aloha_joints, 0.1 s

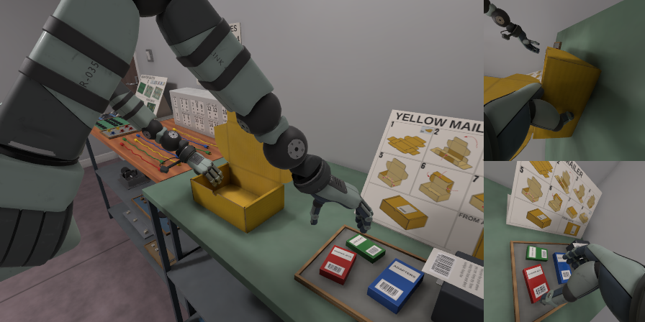R joints 147 3 -11 117 13 6 37, 512 -343 985, 13 9 -99, 68 -74 2, 72, tips 12 -3 104, 18 81 105, 4 82 105, -10 83 102. L joints 115 29 15 98 -29 -9 -110, 534 122 878, 43 -18 -88, -2 98 -21, 3, tips 11 -34 102, 17 -49 105, 4 -50 105, -11 -52 102. Torso joints 727. Base. Camera 109 -563 1317, 57 71 -41, 76 -65 -6
[2.002, 0.504, 0.258, 1.713, -0.512, -0.165, -1.921, 0.03, 0.011, -0.034, 0.102, 0.017, -0.049, 0.105, 0.004, -0.050, 0.105, -0.011, -0.052, 0.102, 2.567, 0.061, -0.190, 2.042, 0.225, 0.098, 0.653, 0.89, 0.012, -0.003, 0.104, 0.018, 0.081, 0.105, 0.004, 0.082, 0.105, -0.010, 0.083, 0.102, 0.727, 0.000, 0.000, 0.000]

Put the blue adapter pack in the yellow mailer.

[1.952, 0.493, 0.265, 1.676, -0.512, -0.166, -1.925, 0.00, 0.020, -0.072, 0.077, 0.017, -0.026, 0.092, 0.004, -0.037, 0.099, -0.010, -0.046, 0.100, 2.530, 0.056, -0.192, 1.992, 0.302, 0.038, 0.810, 0.90, 0.012, -0.003, 0.104, 0.018, 0.082, 0.105, 0.004, 0.082, 0.105, -0.010, 0.082, 0.102, 0.726, 0.000, 0.000, 0.001]
